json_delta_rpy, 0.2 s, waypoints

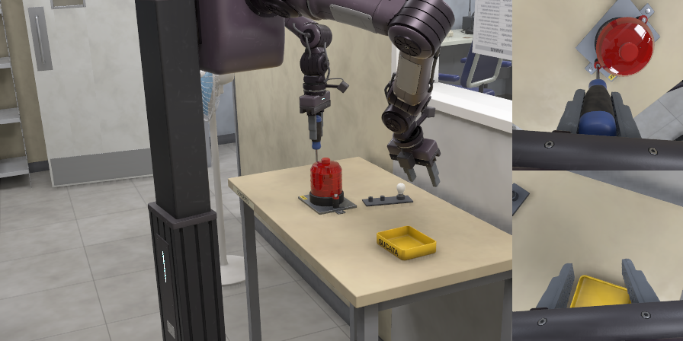R 428 -247 945, 48 13 -87, 26 -97 0, 55. L 400 172 978, 0 0 -100, -87 -49 0, 29. Base. Camera -651 -1378 1476, 45 84 -31, 87 -49 -5

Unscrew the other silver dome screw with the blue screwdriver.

{"right": {"position": {"x": -0.2, "y": 0.0, "z": -0.3}}, "left": {"position": {"x": 0.1, "y": -0.2, "z": 0.2}, "rotation": {"roll": 0.0, "pitch": 0.0, "yaw": -28.0}, "grip": 0.00}}
